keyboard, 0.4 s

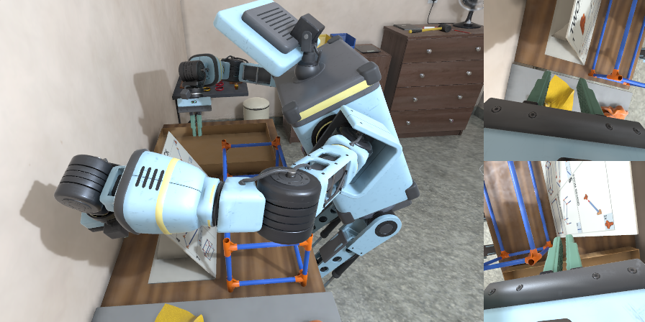R -174 516 966, 2 93 -38, -100 0 -6, 8. L -237 475 467, 6 91 42, 99 -10 9, 44. Base. Camera 770, -2 55 83, 100 3 0

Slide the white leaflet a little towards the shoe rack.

L> a16 r2 w88 i5 l8
